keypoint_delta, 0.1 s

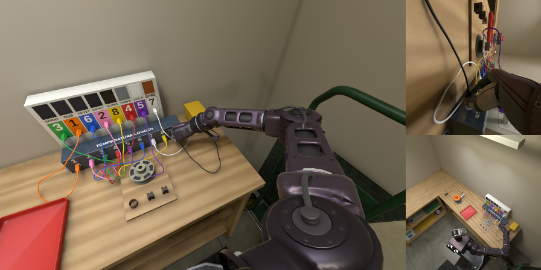R -110 510 482, -45 69 56, -78 0 -63, 1, tips 15 30 104, 13 49 106, 5 38 52, -8 36 47, -18 35 43. Base. Head -37 46. Camera 551, 0 72 69, 100 0 0

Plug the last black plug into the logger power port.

R498499504496500497503500502t500519492i503480491m500500500r500500500l500500500 B500500500
